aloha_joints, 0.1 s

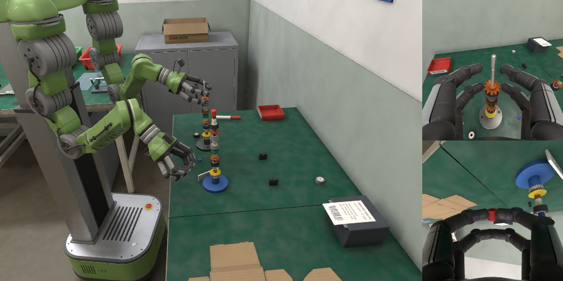R joints 17 -24 33 120 151 97 61, 501 -327 125, 71 -22 -67, 30 95 0, 7, tips 18 -12 130, 18 12 130, -18 5 129, -18 -5 130. L joints -42 -27 49 111 119 87 -88, 513 1 237, 92 -7 -38, -8 -100 0, 30, tips 18 22 147, 18 -24 146, -18 -23 147, -18 23 147. Torso joints 640. Base. Camera 650 -981 678, -10 83 -55, 99 11 -2
[-0.727, -0.477, 0.855, 1.933, 2.073, 1.519, -1.532, 0.24, 0.018, 0.022, 0.147, 0.018, -0.024, 0.146, -0.018, -0.023, 0.147, -0.018, 0.023, 0.147, 0.298, -0.418, 0.571, 2.093, 2.628, 1.691, 1.061, 0.06, 0.018, -0.012, 0.130, 0.018, 0.012, 0.130, -0.018, 0.005, 0.129, -0.018, -0.005, 0.130, 0.640, 0.000, 0.000, 0.000]

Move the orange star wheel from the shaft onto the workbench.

[-0.726, -0.477, 0.854, 1.932, 2.074, 1.517, -1.531, 0.17, 0.018, 0.018, 0.145, 0.018, -0.018, 0.145, -0.018, -0.016, 0.144, -0.018, 0.016, 0.144, 0.298, -0.418, 0.571, 2.093, 2.628, 1.691, 1.061, 0.00, 0.018, 0.004, 0.119, 0.015, -0.013, 0.111, -0.018, -0.019, 0.110, -0.018, 0.019, 0.111, 0.640, 0.000, 0.000, 0.000]
